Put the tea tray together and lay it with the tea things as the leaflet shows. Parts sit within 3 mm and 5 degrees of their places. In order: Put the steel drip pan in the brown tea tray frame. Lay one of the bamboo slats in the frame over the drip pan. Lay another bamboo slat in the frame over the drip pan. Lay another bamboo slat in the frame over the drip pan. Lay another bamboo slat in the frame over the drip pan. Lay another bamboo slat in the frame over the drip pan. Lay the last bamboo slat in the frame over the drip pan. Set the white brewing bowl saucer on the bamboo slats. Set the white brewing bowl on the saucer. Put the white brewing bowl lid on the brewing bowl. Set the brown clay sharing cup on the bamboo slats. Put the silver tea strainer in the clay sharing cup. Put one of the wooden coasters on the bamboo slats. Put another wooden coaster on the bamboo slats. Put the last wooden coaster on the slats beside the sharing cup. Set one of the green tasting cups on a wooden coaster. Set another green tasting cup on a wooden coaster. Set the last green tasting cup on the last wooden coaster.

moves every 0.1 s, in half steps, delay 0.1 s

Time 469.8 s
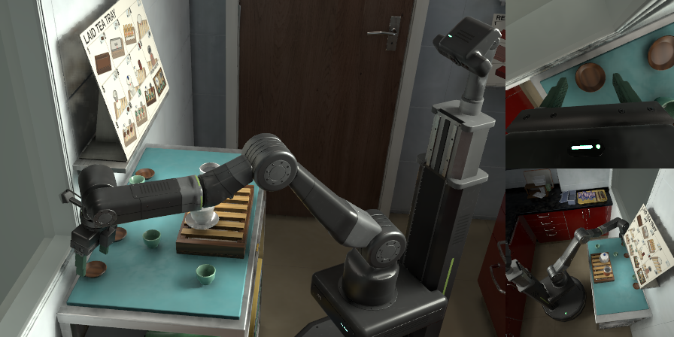C531 R415720504481598509540500592076e518655515

R502518499
R502524501
R502522501
R502514501
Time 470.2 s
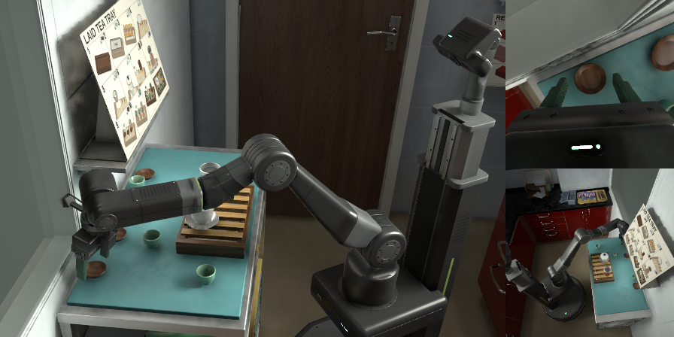C531 R415724504481598509540500591076e517655515

R500508500
hold
R502500499
R502498499500500500460
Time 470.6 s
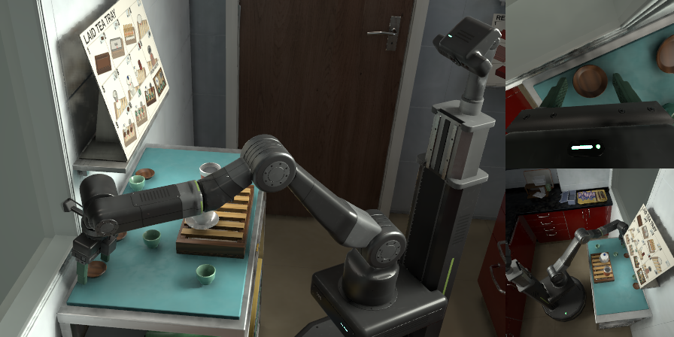C531 R415726504481598509540500591076e517655515

R502498499500500500460
R502498499500500500460
hold
hold
R502498501500500500460
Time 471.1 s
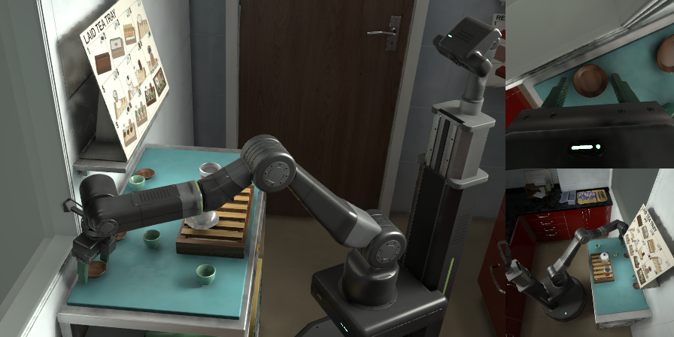C531 R415726504481598509540500591057e517655515

R502498501500500500490
R502498501500500500490
R502498499500500500490
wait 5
R504486501
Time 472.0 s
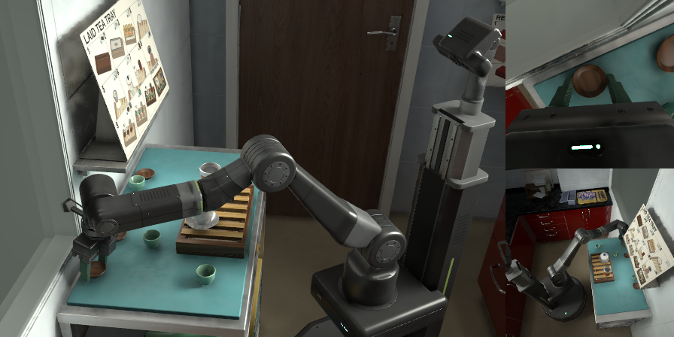C531 R415726504481598509540500591056e517656515

R514476504
R543470511500496500500
R572470519500492500500
R592470526500492500500
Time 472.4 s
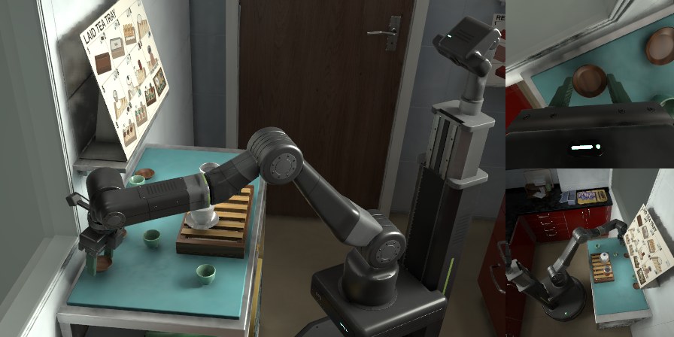C531 R424720506480598508538500593056e525647517

R600474532500492500500
R601476536500492500500
R602478538502492499500
R603480533502492499500
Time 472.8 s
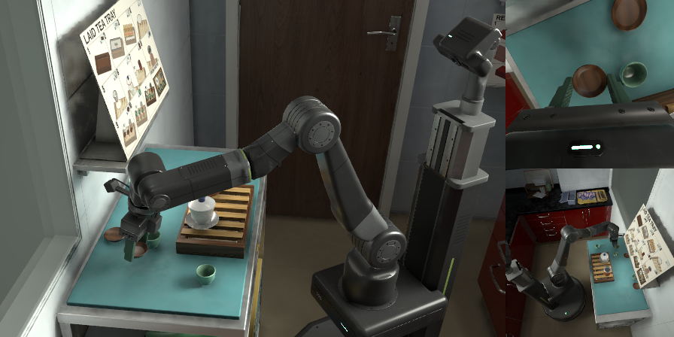C531 R445715513479598507532500595056e545633525

R603480525499490498500
R605484512499490498500
R608490501502490499500
R610492498502492499500
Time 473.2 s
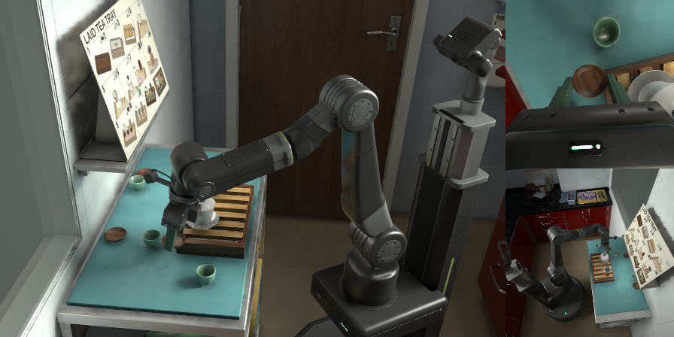C531 R468713516479598506525499597056e565624531

R606490508499492498500
R595486534499490498500
R579484559499488498500
R562490572499488498500
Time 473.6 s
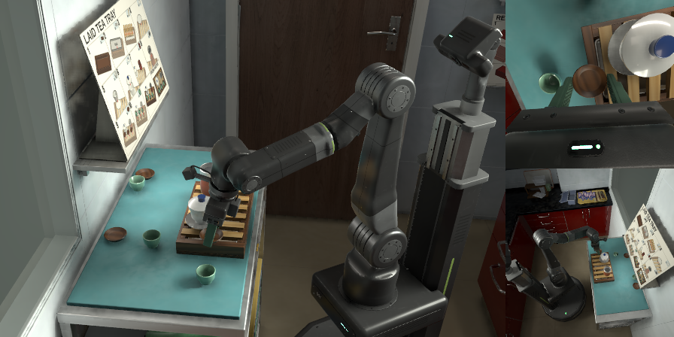C531 R488710523479598504517500598056e585620539

R548498568499488498500
R535506544499490498500
R522512521500494500500
R512510507
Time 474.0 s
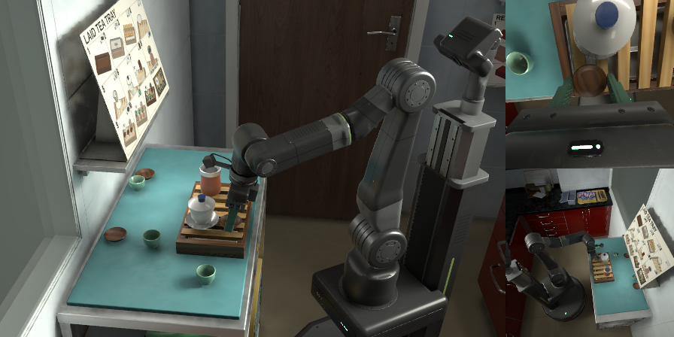C531 R496711533479598502510500599056e594620543

hold
hold
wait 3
R498500499
hold
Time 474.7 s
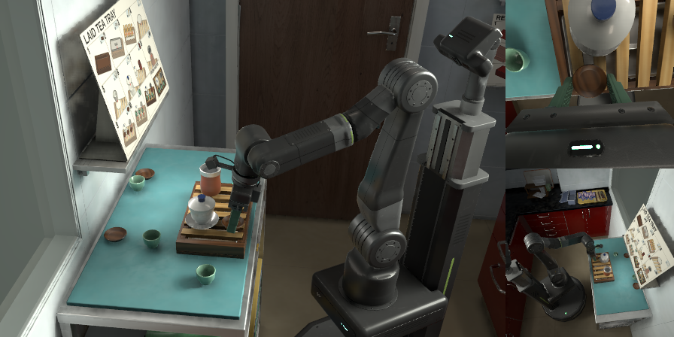C531 R497712533479598502510500599056e594620543

hold
hold
R501510502
R499516502502498499500
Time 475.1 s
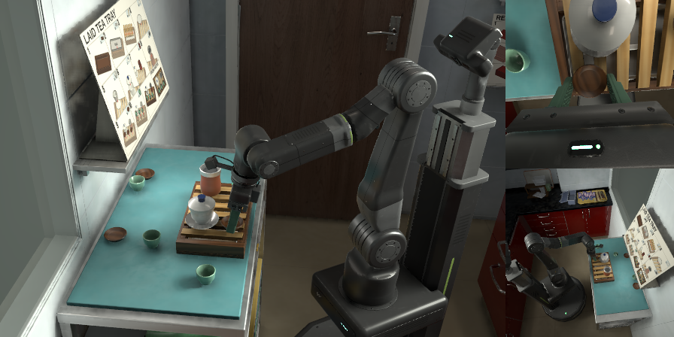C531 R496712533479598502510500599056e594620543

R498514501
R499510498501500502500
R500508500
hold
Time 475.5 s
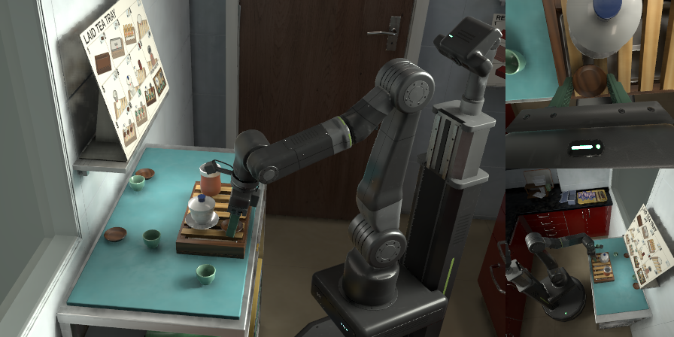C531 R496715533478598503510500600056e592620542

R500504500
hold
hold
R502504499499500498516
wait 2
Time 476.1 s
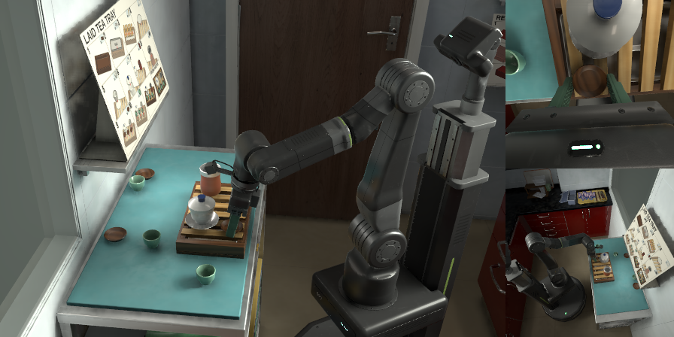C531 R496715533479598503510499600069e592620542

hold
hold
hold
R500486500
R499468502501500502500
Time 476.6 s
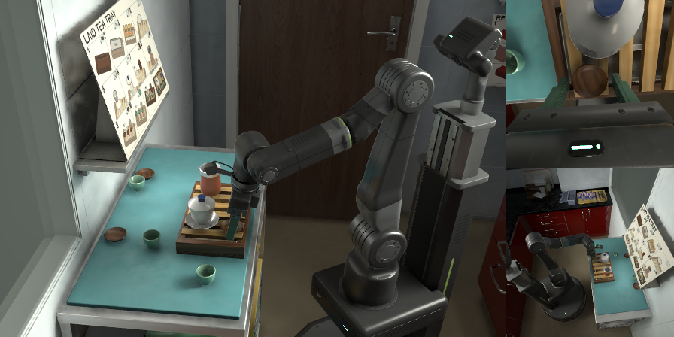C531 R496714533479598503510499600072e592620542

R490448507501498510500
R473434516501498518504
R445434526500498523500
R417442530500498523500
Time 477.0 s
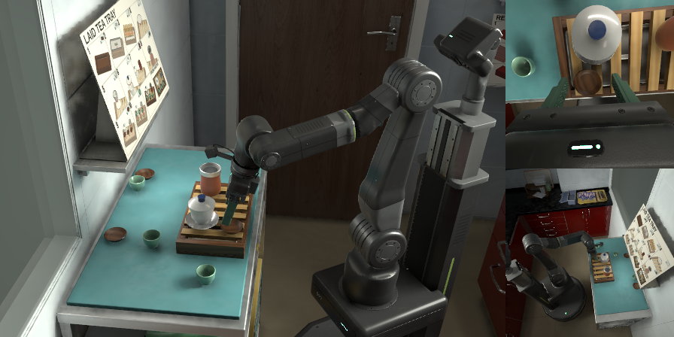C531 R488700537466594502508500600076e597620544

R400456515502498520500
R392466493503500518500
R392484472502500516500
R394502461500500516500
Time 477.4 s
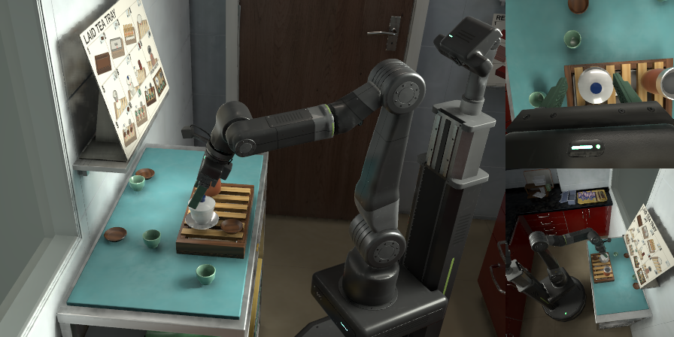C531 R468695536456590503508500600076e583621540

R394514470500498516500
R393524482500498516500
R402544498502500516500
R411560510502500514500
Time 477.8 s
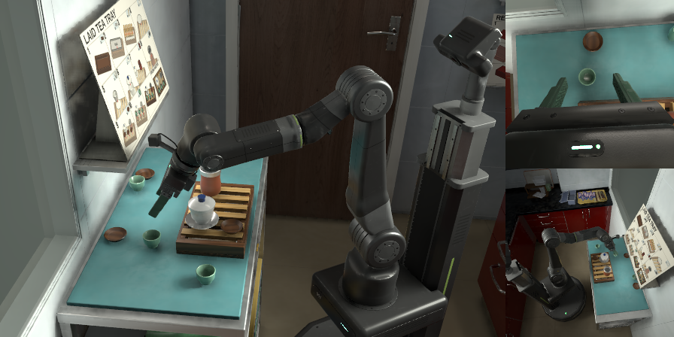C531 R445700532446584504507500600076e564624535

R411558517501500510500
R405548518500500508500
R411546517
R430546516
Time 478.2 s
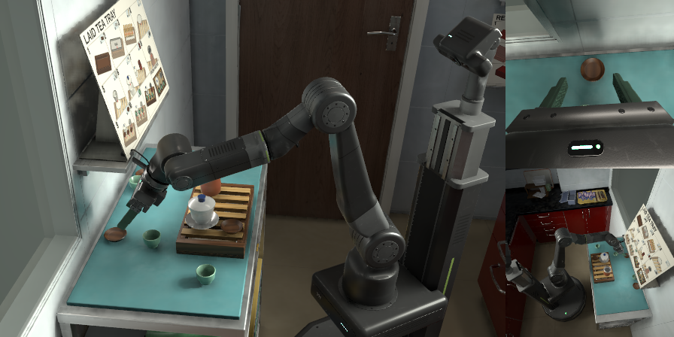C531 R423713536442581504507500600076e545631533

R461540509
R488530503
R502516499
hold
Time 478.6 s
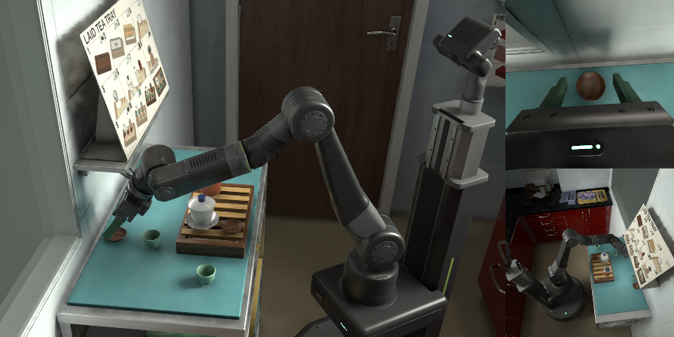C531 R419719537442581504507500600076e539635533

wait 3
R504498499
hold
R504498501
hold
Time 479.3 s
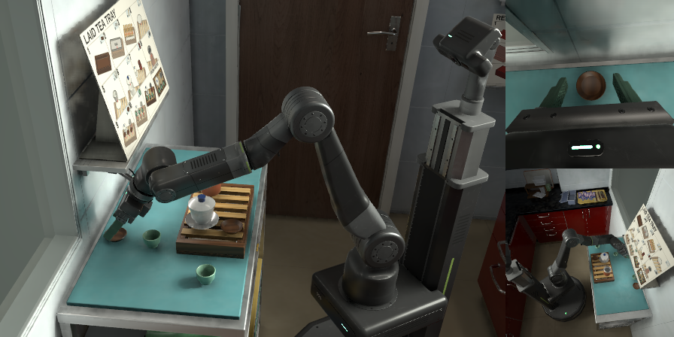C531 R420719537442581504507500600076e539635533

hold
hold
R502508499
R502518499501500502500
R502524499
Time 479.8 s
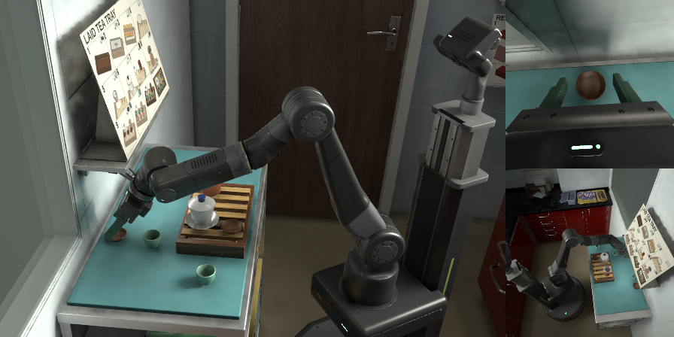C531 R420720537441581504507500600076e538635533

R504522499
R502516499
R502508499
R502502501
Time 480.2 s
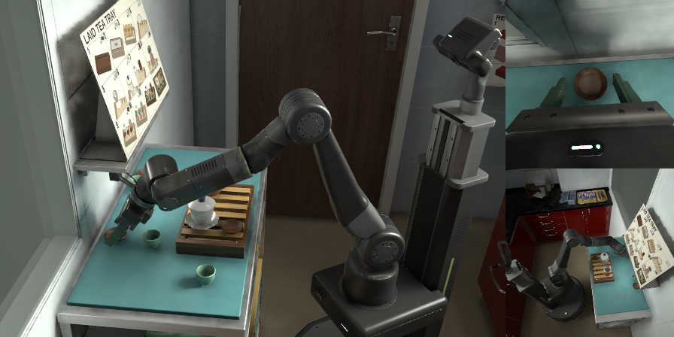C531 R420725537441581505507500600076e537636533

hold
R502498499
R502498499500500500460
R502498499500500500460
R502498499500500500460
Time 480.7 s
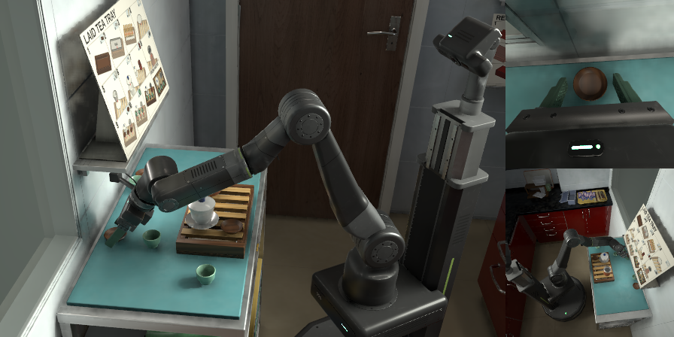C531 R420725537441581505507500600076e537636533

hold
R502498499500498500460
R502498499500500500490
R502498499498500501490
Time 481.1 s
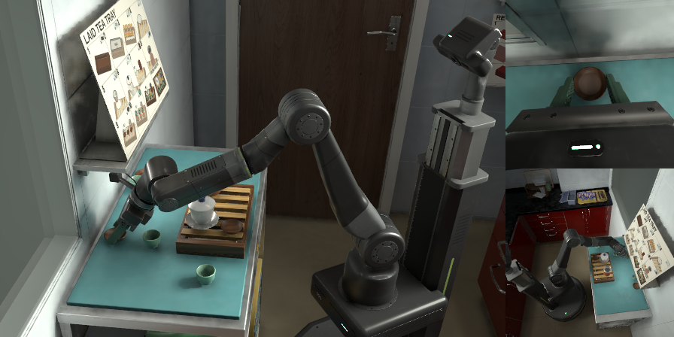C531 R420725537441581504507500600054e537636533

R502498499500500500490
hold
hold
hold
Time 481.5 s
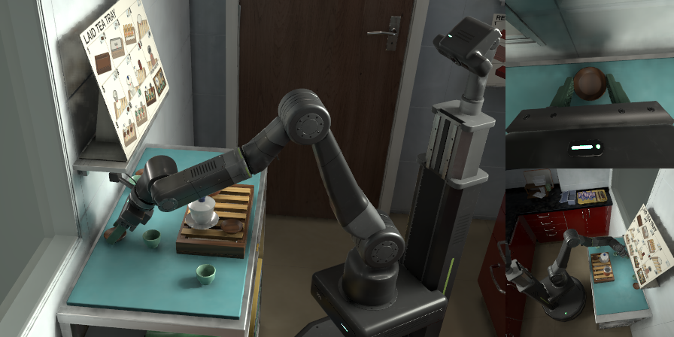C531 R420725537441581504507500600054e537636533

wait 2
R502486499
R504468499
R513444494498506501500
R523428487498512501500
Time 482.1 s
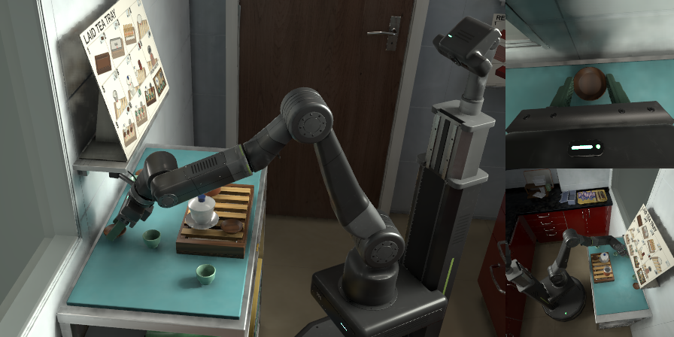C531 R421719537441581505508500600054e540634533

R550426480500516500500
R579436478500520500500
R596444486500522500500
R599448497498522499500
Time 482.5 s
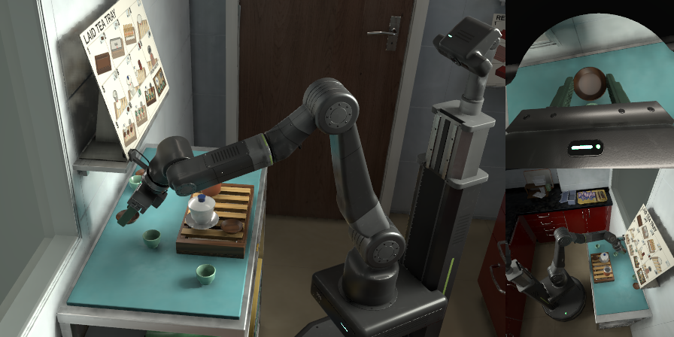C531 R436704533442581513522501597054e556627533

R598450508497524497500
R597450521499524496500
R592456539499526498500
R585464559498528499500
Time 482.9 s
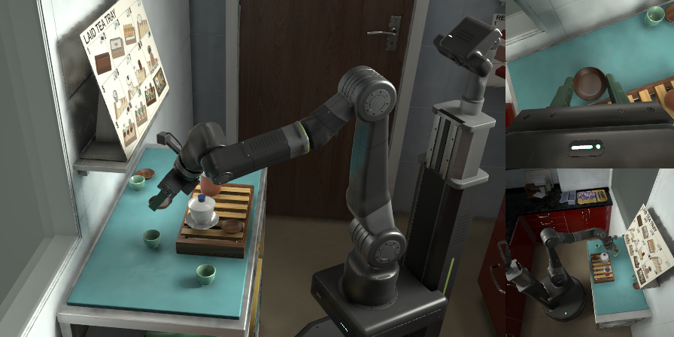C531 R456694537446581522539502592054e575622537

R583482574498526499500
R584496578499524498500
R590506568501522498500
R594514553502520499500
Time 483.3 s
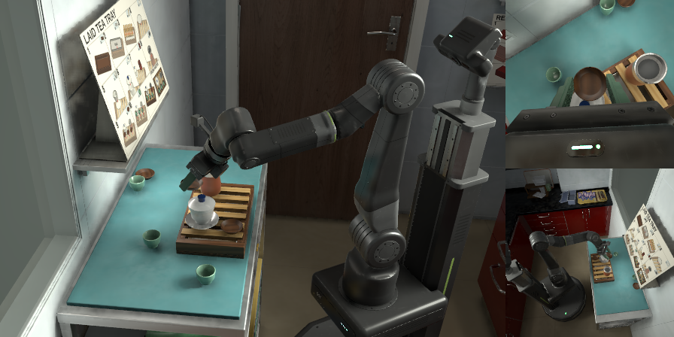C531 R474692552451582530555502583054e591620542

R597532533504520499500
R593548513504520499500
R576562495504520499500
R556568484502518499500
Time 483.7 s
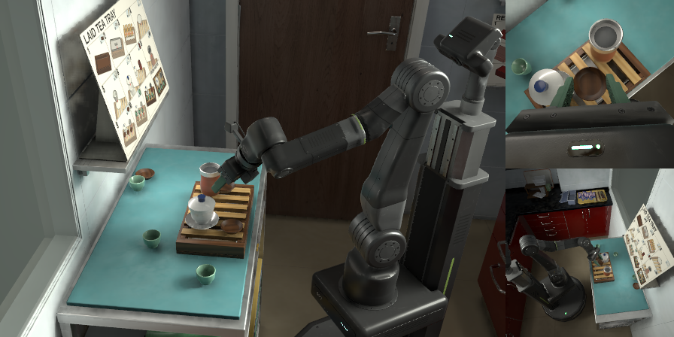C531 R494702556456581539567501574054e603621546

R531556485502512499500
R513538494
R502520499499502498500
hold
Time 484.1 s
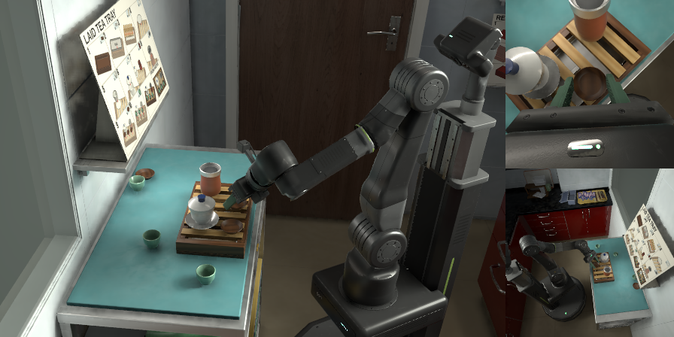C531 R498711554459581542571499570054e601621545

hold
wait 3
R498500499
hold
hold
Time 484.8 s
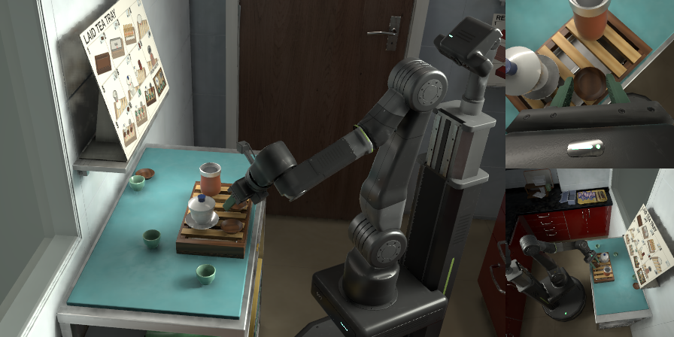C531 R497711554459581542571499570054e600621545

hold
R500508500498500501500
R502516499
R502514499
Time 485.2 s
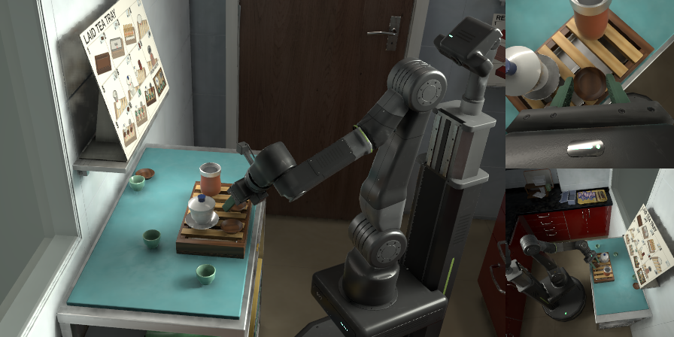C531 R497712554459581541571500570054e599620545

R500510500
R500506500
R500504500
R500504500
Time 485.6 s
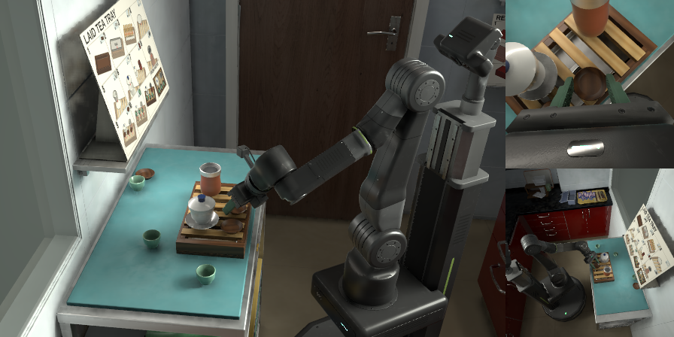C531 R497714554459581541571500570054e599620545

hold
hold
R500504500499500498514
R500504500499500498512
hold
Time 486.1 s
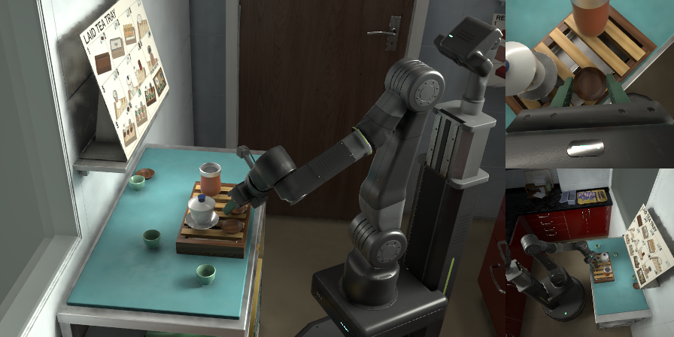C531 R498714554460581542571499570067e598620544

hold
hold
hold
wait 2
R500486500
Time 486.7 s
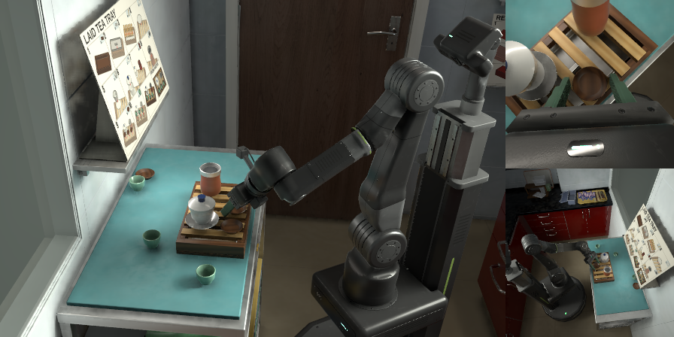C531 R497714554460582542571500570066e598620544

R500470500
R496444501498494501500
R488426508498486501500
R465422524499478502500
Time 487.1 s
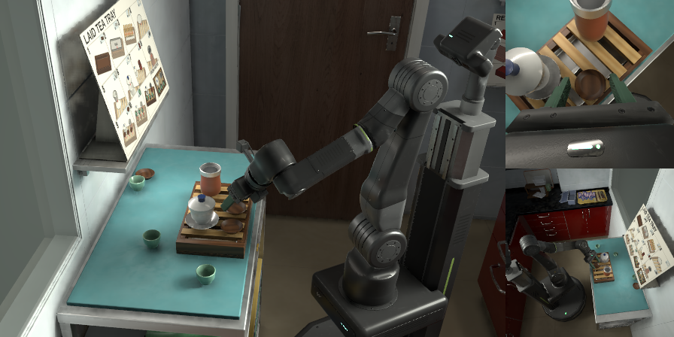C531 R497706555458582539569500573066e604621546

R443432541499472502500
R428450553501470502500
R419466560501470504500
R416482563502472506500
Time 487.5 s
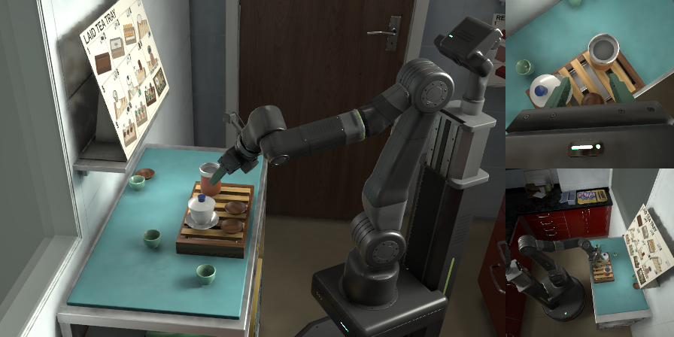C531 R484693564450581529552502585066e600620543

R413494562502472508500
R411502560504474507500
R410506558504478505500
R407512553504480505500
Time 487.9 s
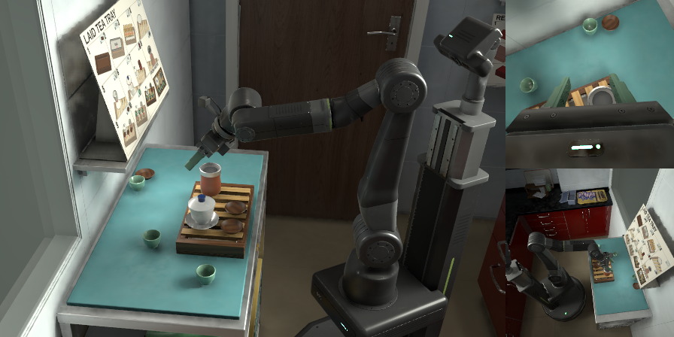C531 R465691577441579519534503594066e583621543

R406514551504480507500
R414516555504480507500
R422520563502480508500
R437532572502482508500
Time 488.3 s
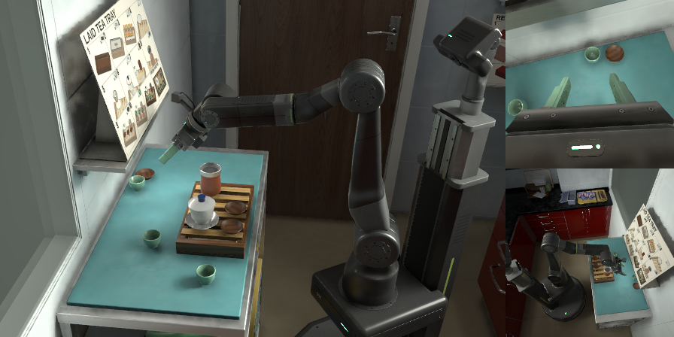C531 R446695590436576512520502598066e563624549

R449544577504484507500
R450550572504488507500
R447554563504492505500
R454564544501494504500
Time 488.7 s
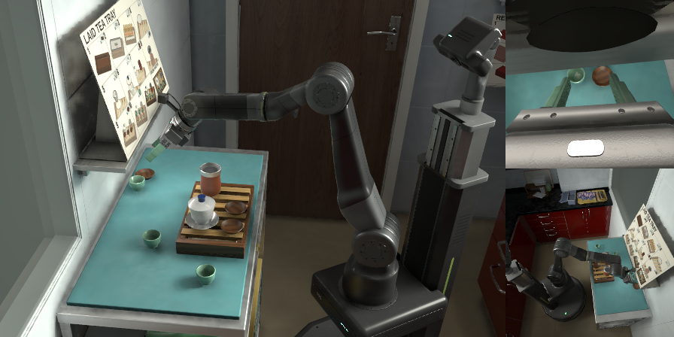C531 R433704606431572506509500600066e547631559

R466568526
R482552511
R496534501
R504514499
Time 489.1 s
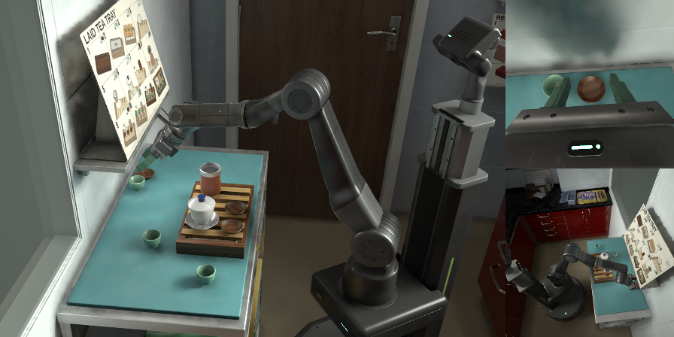C531 R427717611430572505507500600066e539636563

R504504499
hold
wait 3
R503496497
hold
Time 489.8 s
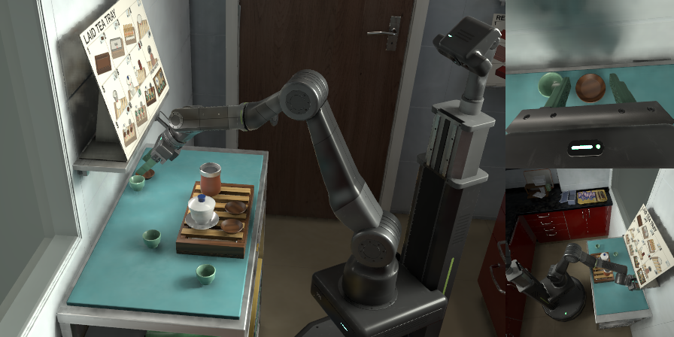C531 R427719611430572505507500600066e539636563

hold
hold
R502508499
R502518499
R502524499
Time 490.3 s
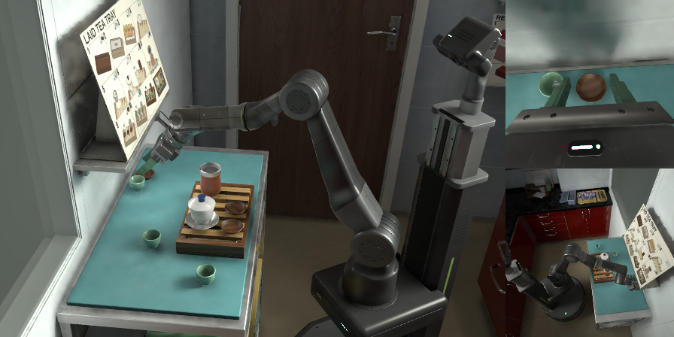C531 R427720611430572505507500600066e539637563

R504522499
R504516499
R502508499
hold
